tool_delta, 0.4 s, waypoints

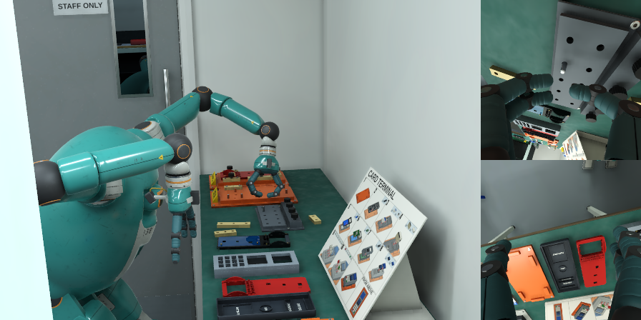R -157 549 1334, 0 100 1, 12 -1 99, 126, tips 0 -75 146, 12 74 147, -12 74 147. L 59 655 1983, -12 91 -40, 97 19 16, 18, tips 0 18 129, 12 -17 130, -12 -17 130. Base. Camera 720, -1 25 97, 100 4 0

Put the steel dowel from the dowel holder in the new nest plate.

R500500499501500500500 L496499495511521550501t500500500i500500500m500500500 B500500500
